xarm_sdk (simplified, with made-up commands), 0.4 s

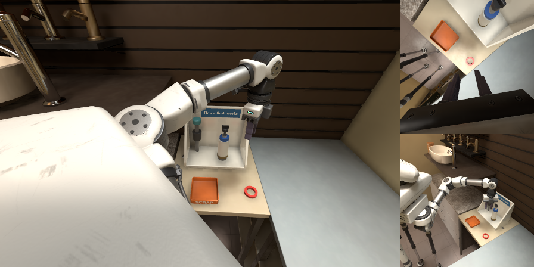R 651 302 1164, 0 0 -100, 96 28 0, 34. Base. Head 50 36. Camera 226 67 1494, 52 62 -59, 77 -64 0
arm.set_servo_cartesian([650.5, 302.4, 1164.2, -179.9, 0.2, 106.5])
arm.set_gripper_position(266)
base.move(0.0, 0.0, 0.0)
head.move(50.2, 36.2)

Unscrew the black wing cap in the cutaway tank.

arm.set_servo_cartesian([689.6, 397.1, 1143.0, -180.4, -0.1, 130.4])
